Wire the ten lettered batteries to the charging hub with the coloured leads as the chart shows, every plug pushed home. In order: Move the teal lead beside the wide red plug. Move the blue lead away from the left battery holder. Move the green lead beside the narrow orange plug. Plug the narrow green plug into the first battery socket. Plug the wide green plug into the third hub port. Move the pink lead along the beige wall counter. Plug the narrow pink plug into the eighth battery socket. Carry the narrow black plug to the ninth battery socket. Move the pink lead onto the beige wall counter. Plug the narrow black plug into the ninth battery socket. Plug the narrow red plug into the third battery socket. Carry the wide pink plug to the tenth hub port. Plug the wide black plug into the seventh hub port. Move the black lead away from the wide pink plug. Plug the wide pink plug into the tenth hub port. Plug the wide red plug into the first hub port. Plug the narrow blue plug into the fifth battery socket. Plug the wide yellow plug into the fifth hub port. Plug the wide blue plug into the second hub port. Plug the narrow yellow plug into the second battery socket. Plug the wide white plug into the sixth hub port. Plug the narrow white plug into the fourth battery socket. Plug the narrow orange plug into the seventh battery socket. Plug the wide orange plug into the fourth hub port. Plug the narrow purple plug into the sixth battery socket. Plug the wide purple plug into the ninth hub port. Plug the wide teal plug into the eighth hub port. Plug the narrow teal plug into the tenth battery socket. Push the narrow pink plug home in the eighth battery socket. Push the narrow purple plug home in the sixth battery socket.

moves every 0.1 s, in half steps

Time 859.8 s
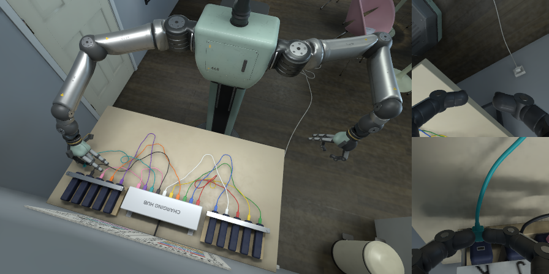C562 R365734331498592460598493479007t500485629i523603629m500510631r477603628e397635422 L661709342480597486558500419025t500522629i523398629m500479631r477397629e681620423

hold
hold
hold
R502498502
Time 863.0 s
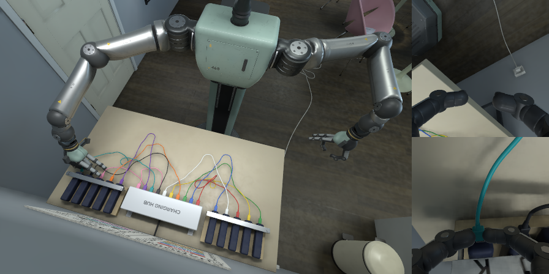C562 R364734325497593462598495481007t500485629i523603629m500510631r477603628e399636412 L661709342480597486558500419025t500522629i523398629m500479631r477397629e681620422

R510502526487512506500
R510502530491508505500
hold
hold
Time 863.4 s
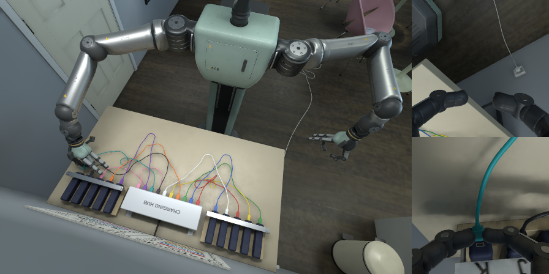C562 R365734328493590457597497477007t500485629i523603629m500510631r477603628e396636422 L661709342480597486558500419025t500522629i523398629m500479631r477397629e681620423

hold
hold
hold
R499498504
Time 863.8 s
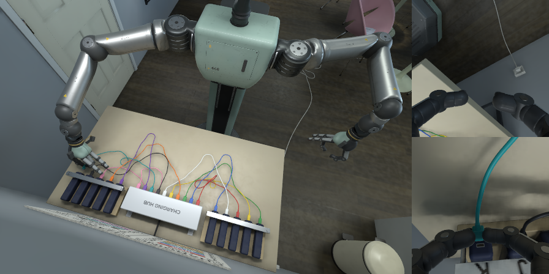C562 R365735329493590457597497477007t500485629i523603629m500510631r477603628e397636422 L661709341480597486558500419025t500522629i523398629m500479631r477397629e681620422

hold
R501498504
hold
hold
hold
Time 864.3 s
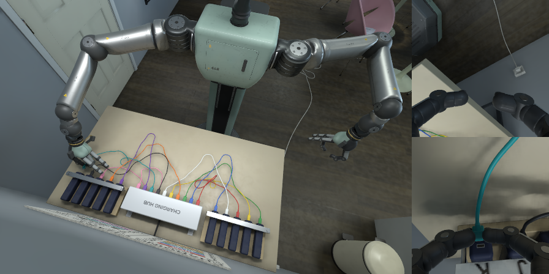C562 R365735329493590457597497477007t500485629i523603629m500510631r477603628e396636423 L661709342480597486558500419025t500522629i523398629m500479631r477397629e681620423

R499498496500500498500
R498498490
R498498486
R496498487
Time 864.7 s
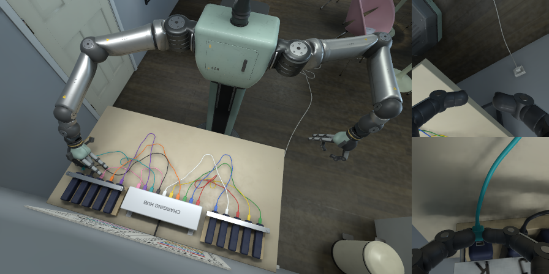C562 R364735327494590457597496477007t500485629i523603629m500510631r477603628e397636420 L661709342480597486558500419025t500522629i523398629m500479631r477397629e681620423

R498498490
R497498491
R499498494
hold
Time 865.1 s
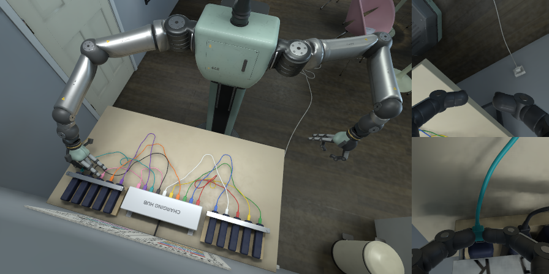C562 R364735325494590458597496477007t500485629i523603628m500510631r477603628e398637418 L661709342480597486558500419025t500522629i523398629m500479631r477397629e681620422

R499500496
R497500495
R495498491498494500500
R494498487498488500500
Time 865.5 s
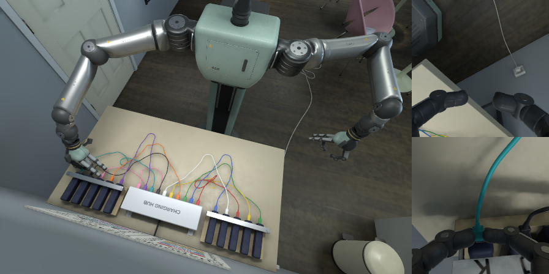C562 R364735325496590457598495480007t500485629i523603628m500510631r477603628e398637417 L661709342480597486558500419025t500522629i523398629m500479631r477397629e681620422

R493496481
R493496477
R493496477
R493496479
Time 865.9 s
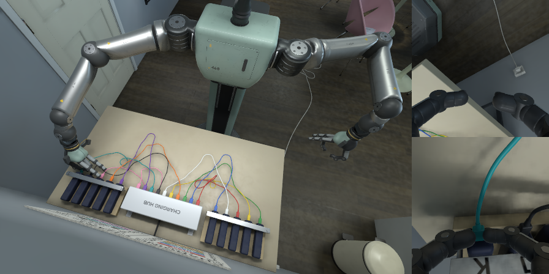C562 R363735324497591458598495482007t500486629i523603628m500510631r477603628e399638414 L661709342480597486558500419025t500522629i523398629m500479631r477397629e681620422

hold
hold
R496496487
R496496489
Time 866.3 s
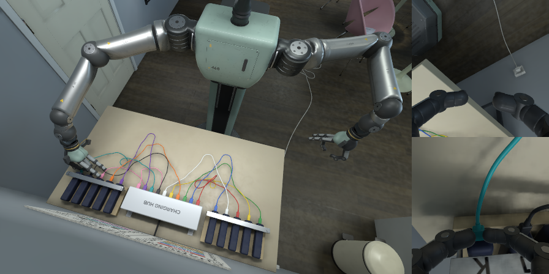C562 R363735324497590457598495482007t500486629i523603628m500510631r477603628e399638414 L661709342480597486558500419025t500522629i523398629m500479631r477397629e681620422

R496498489
hold
hold
R497498493t500499500i500499501m500503499r500499501
R498498498t500495500m500508499
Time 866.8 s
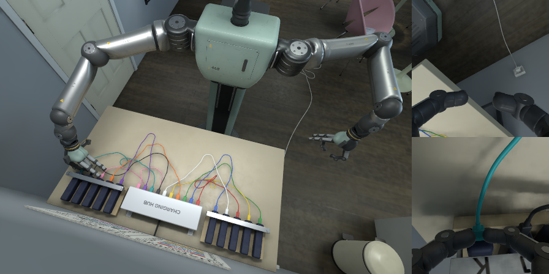C562 R363735324497590457598495482008t500486629i523603628m500511631r477603629e398637415 L661709342480597486558500419025t500522629i523398629m500479631r477397629e681620422

Rt500491500m500514498
R500496500t500489501i500498501m500514499
R501482504t500494500m500506500r500500499e496486501
R501468504t500498500m500500501r500499500
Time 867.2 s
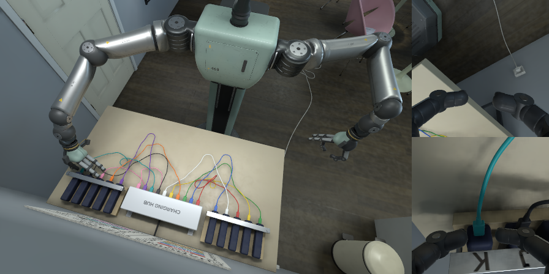C562 R363732323497590457598495482029t500477629i523601630m500523630r477602629e398636416 L661709341480597486558500419025t500522629i523398629m500479631r477397629e681620423

R501452506500500500500t500501500
R503442509i500501500r500501500
R509442505
R524450500i500501500m500499500
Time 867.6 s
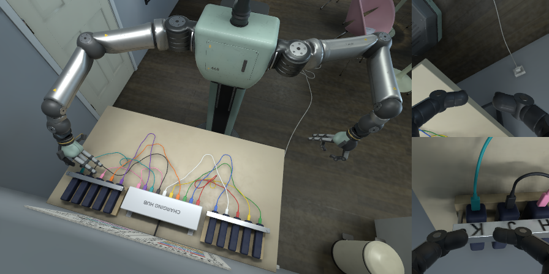C562 R365721324497590457598495482026t500478629i523603629m500521630r477603629e397631420 L661709342480597486558500419025t500522629i523398629m500479631r477397629e681620423

R560480489500502498500
R594512480
R603526477
R590524480500500498500e504504484
